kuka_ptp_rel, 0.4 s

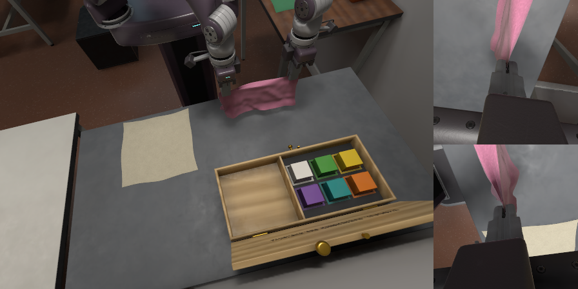R joints -44 30 32 83 1 36 -47, 361 106 943, -1 0 -100, 100 0 -1, 2. L joints 25 20 31 108 0 20 -114, 358 328 942, 0 0 -100, -100 0 0, 2. Torso joints 765. Base. Camera 826 37 1475, -47 0 -88, 20 97 -10

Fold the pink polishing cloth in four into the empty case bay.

R: GRIP(5.5)
L: GRIP(0.0)
